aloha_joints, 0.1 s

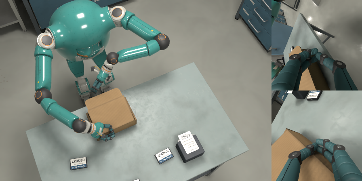R joints 95 46 -44 61 97 -71 89, 700 -85 920, 22 63 -74, 55 -71 -44, 0, tips 0 -4 145, 12 6 146, -12 4 147. L joints 111 56 -72 130 -115 51 -118, 422 -78 948, 28 -66 -69, -55 48 -68, 0, tips 0 5 145, 12 -4 146, -12 -3 145. Torso joints 388. Base. Camera 1249 -215 2620, -39 19 -90, 42 91 1
[1.932, 0.975, -1.263, 2.277, -2.004, 0.886, -2.060, 0.00, 0.000, 0.005, 0.145, 0.012, -0.004, 0.146, -0.012, -0.003, 0.145, 1.661, 0.811, -0.769, 1.070, 1.700, -1.236, 1.552, 0.00, 0.000, -0.004, 0.145, 0.012, 0.006, 0.146, -0.012, 0.004, 0.147, 0.388, 0.000, 0.000, 0.000]

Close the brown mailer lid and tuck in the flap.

[1.924, 0.983, -1.273, 2.247, -1.984, 0.856, -2.125, 0.00, 0.000, 0.003, 0.144, 0.012, -0.003, 0.146, -0.012, -0.003, 0.145, 1.657, 0.812, -0.770, 1.075, 1.699, -1.233, 1.552, 0.00, 0.000, -0.002, 0.144, 0.012, 0.005, 0.145, -0.012, 0.001, 0.145, 0.388, 0.000, 0.000, 0.000]
